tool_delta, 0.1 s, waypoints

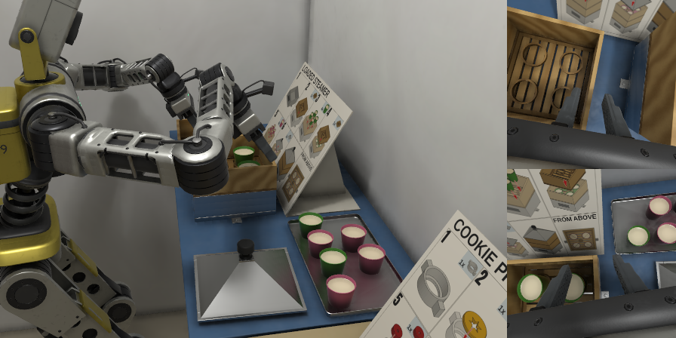R 26 526 1136, 50 85 16, 32 -1 -95, 63. L -150 588 1405, 48 87 7, 14 0 -99, 34. Base. Camera 703, 0 45 89, 100 0 0

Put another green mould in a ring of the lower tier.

R508531511510499484500 L500501499 B500500500
